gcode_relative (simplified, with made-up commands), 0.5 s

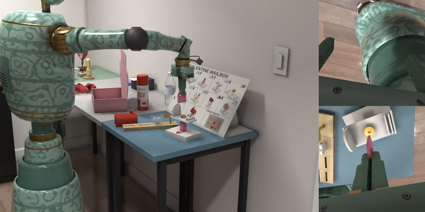R 509 -431 996, 0 1 -100, 2 -100 -1, 3. L 140 158 703, 0 0 -100, 0 -100 0, 110. Base. Camera -628 -1951 1484, 53 80 -28, 83 -55 0

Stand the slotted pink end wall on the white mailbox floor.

T1 G91 G1 X15.9 Y-36.8 Z-40.5 A0.0 B-0.1 C4.6 S0.0
